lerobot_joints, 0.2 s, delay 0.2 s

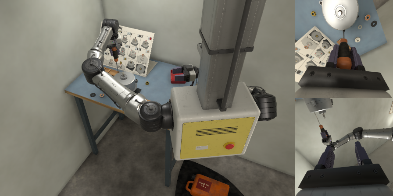R joints 47 27 -56 111 110 -33 -48, 452 63 1008, -3 100 0, -100 -3 0, 56. L joints 99 46 -87 66 92 -102 29, 628 402 1071, 0 -1 -100, -15 99 -1, 29. Torso joints 272. Base. Camera -668 272 1922, 72 -3 -69, -8 -100 -4
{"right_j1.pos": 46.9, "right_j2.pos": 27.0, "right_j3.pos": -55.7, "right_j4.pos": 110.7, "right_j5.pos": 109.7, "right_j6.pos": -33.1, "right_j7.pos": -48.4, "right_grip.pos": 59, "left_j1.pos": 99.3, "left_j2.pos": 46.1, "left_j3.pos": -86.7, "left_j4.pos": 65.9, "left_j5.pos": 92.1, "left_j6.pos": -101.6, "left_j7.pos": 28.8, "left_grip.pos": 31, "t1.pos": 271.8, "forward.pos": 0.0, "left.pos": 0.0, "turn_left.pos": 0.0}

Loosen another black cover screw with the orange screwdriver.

{"right_j1.pos": 46.7, "right_j2.pos": 26.9, "right_j3.pos": -55.6, "right_j4.pos": 110.6, "right_j5.pos": 109.8, "right_j6.pos": -33.1, "right_j7.pos": -48.7, "right_grip.pos": 59, "left_j1.pos": 98.8, "left_j2.pos": 45.9, "left_j3.pos": -85.8, "left_j4.pos": 65.0, "left_j5.pos": 91.3, "left_j6.pos": -101.9, "left_j7.pos": -28.8, "left_grip.pos": 24, "t1.pos": 273.7, "forward.pos": -0.1, "left.pos": 0.0, "turn_left.pos": 0.0}
